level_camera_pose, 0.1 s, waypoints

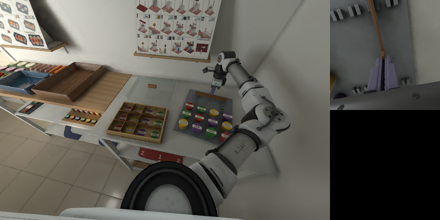R 307 471 556, 0 100 0, 38 0 93, 3. Base. Camera 533, 0 76 65, 100 0 0
R577618389500600500538500593003 B500500500

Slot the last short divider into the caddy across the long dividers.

R575608388500600500538500593000 B501500500
